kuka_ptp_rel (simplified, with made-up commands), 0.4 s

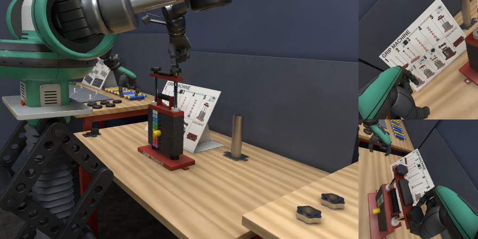R joints 110 40 -101 115 82 -55 35, 438 -5 379, 0 -3 -100, 71 71 -2, 23, tips 15 21 124, 15 72 125, 6 45 63, -10 43 56, -22 42 51. L joints 50 92 -68 123 58 -42 38, 419 343 231, -1 0 -100, -99 12 1, 37, tips 15 -11 125, 15 -82 125, 7 -44 74, -10 -41 66, -21 -39 60. Torso joints 347. Base. Camera -227 -940 483, 57 78 -25, 81 -59 2

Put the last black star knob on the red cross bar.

R: PTP_REL {A1 3.70, A2 -5.60, A3 -2.19, A4 2.14, A5 -9.88, A6 -11.59, A7 33.09}
R: GRIP(5.4)
R: SET_thumb({thumb_x 2.5, thumb_y 15.9, thumb_z -6.6})
R: SET_index({index_x 3.4, index_y -17.0, index_z -8.1})
R: SET_middle({middle_x 0.0, middle_y 0.0, middle_z 1.0})
R: SET_ring({ring_x 0.2, ring_y 0.7, ring_z 0.5})
R: SET_little({little_x 0.6, little_y -1.0, little_z 1.0})
L: PTP_REL {A1 0.00, A2 0.16, A3 0.01, A4 0.01, A5 0.18, A6 0.14, A7 -0.14}
